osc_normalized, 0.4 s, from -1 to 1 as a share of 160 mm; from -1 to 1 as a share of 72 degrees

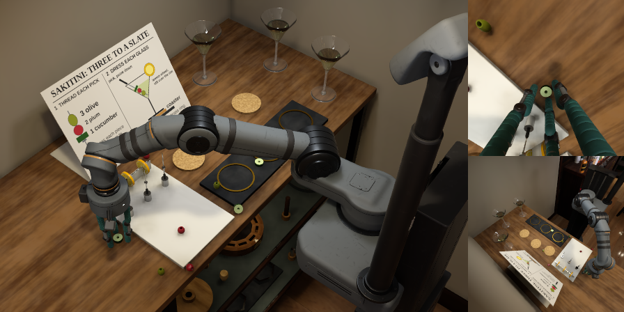R 577 354 14, -1 0 -100, 0 100 0, 38. Camera -268 945 1369, 42 -54 -73, -78 -62 1

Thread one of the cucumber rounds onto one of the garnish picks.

[0.000, 0.000, 0.000, 0.000, 0.000, 0.000, 0.68]
